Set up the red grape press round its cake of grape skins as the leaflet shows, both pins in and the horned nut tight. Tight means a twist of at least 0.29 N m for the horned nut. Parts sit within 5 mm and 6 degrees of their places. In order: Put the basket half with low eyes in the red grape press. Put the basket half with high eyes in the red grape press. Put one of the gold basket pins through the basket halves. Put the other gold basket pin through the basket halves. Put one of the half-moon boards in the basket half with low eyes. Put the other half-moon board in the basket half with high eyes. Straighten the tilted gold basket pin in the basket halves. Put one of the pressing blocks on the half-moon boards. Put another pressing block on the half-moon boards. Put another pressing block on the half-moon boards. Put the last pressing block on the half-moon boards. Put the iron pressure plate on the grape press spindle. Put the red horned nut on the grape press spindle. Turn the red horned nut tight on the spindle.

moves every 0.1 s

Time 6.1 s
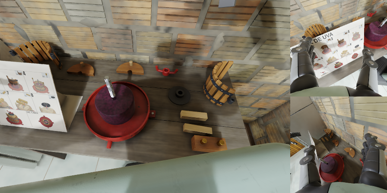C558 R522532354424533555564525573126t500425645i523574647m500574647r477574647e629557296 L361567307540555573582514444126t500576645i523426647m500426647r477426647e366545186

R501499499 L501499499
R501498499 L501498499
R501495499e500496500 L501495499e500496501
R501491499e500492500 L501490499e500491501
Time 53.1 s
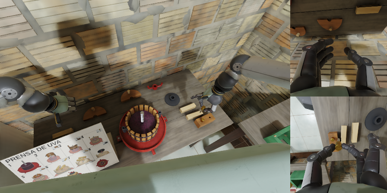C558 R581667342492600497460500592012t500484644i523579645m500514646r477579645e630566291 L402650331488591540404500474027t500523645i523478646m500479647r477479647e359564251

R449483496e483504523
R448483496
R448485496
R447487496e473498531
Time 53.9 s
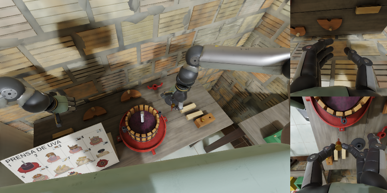C558 R535657340493600497460500591012t500484644i523579645m500514646r477579645e608563316 L402650331488591541404500474027t500523645i523478646m500479647r477479647e359564251

R460502500e466506520
R475504501
R490502500
hold
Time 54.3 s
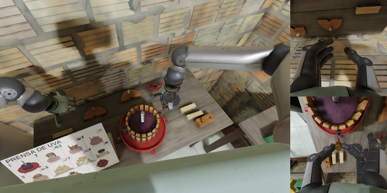C558 R526659340493600496460500592012t500484644i523579645m500514646r477579645e598565321 L402650331489591541404500474027t500523645i523478646m500479647r477479647e360564251

hold
R501499499
R498500499
R494503498501500501500
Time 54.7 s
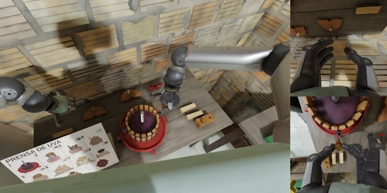C558 R525659340492600497460500592012t500484644i523579645m500514646r477579645e597565322 L402650331488591541404500474027t500523645i523478646m500479647r477479647e359564251

R492504497
R492504496501500501500
R495503497
R498501497
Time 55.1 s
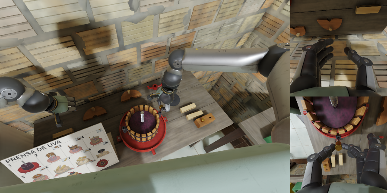C558 R522661339491600498460498592012t500484644i523579645m500514646r477579645e596567322 L402650331489591541404500474027t500523645i523478646m500479647r477479647e359564251

hold
R501499499
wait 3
R502499499
hold
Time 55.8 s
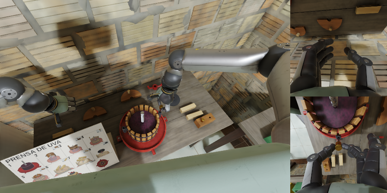C558 R522661339491600498460498592012t500484644i523579645m500514646r477579645e596567322 L402650331489591541404500474027t500523645i523478646m500479647r477479647e359564251

hold
hold
R501501499
R501503499
R500504499
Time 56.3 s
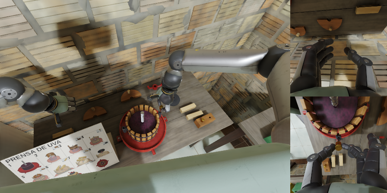C558 R522662339491600498460498592012t500484644i523579645m500514646r477579645e596568322 L402650331489591541404500474027t500523645i523478646m500479647r477479647e359564251

R500504499
R501504499
R502505499
R501505499
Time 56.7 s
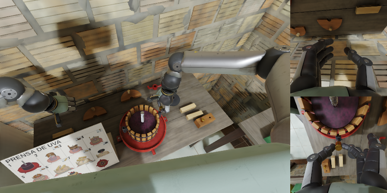C558 R522665339491600498460498592012t500484644i523579645m500514646r477579645e596569322 L402650331489591541404500474027t500523645i523478646m500479647r477479647e359564251

R501504499
R501504498
R501504498
R501504498
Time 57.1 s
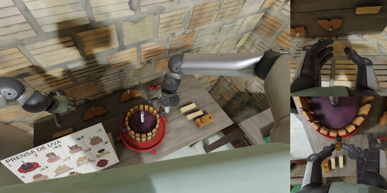C558 R522667339491600498460498592012t500484644i523579645m500514646r477579645e595570322 L402650331489591541404500474027t500523645i523478646m500479647r477479647e359564251

R501505498
R501505498
R502504499
R502504499
